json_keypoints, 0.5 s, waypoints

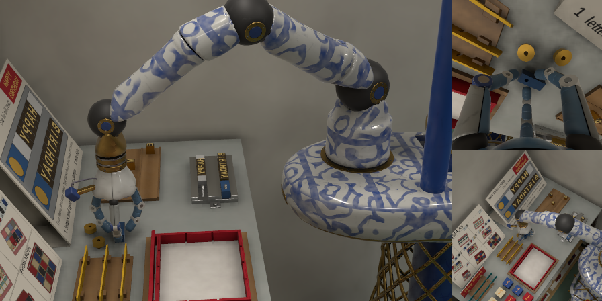R 586 126 24, 0 0 -100, 0 -100 0, 32, tips 0 -24 146, 21 12 146, -21 12 146. Base. Camera 454 1406 851, -6 -89 -46, -100 8 -2
{"arm": {"points": [586.0, 126.7, 144.3, 585.7, 152.4, 24.2, 585.6, 100.2, 24.4], "thumb": [0.0, -24.0, 146.3], "index": [20.9, 12.2, 146.3], "middle": [-20.7, 12.2, 146.1]}, "base": [0.0, 0.0, 0.000]}

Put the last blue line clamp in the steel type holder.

{"arm": {"points": [585.9, 126.7, 144.3, 585.7, 147.5, 24.3, 585.7, 105.3, 24.4], "thumb": [0.0, -18.2, 146.3], "index": [15.5, 9.4, 146.3], "middle": [-17.7, 10.2, 146.1]}}
